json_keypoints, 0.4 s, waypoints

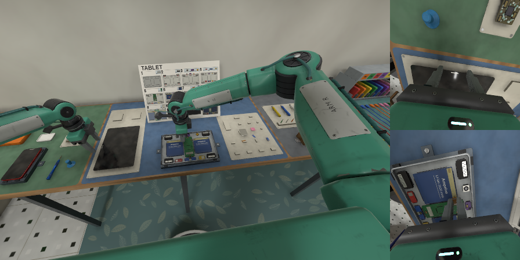R 583 -13 27, 0 0 -100, 100 0 0, 10. L 599 392 32, 0 -8 -100, 100 -1 0, 60. Base. Camera 132 -10 574, 67 -10 -74, -14 -99 0
{"right": {"points": [582.4, -12.9, 146.9, 567.9, -13.1, 26.8, 597.6, -13.3, 26.9]}, "left": {"points": [599.0, 401.7, 151.3, 638.9, 391.3, 31.8, 559.3, 391.9, 31.7]}, "base": [0.0, 0.0, 0.000]}

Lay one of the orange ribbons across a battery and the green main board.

{"right": {"points": [582.8, -13.8, 141.2, 568.7, -14.0, 21.1, 597.6, -14.2, 21.2]}, "base": [0.0, 0.2, 0.000]}
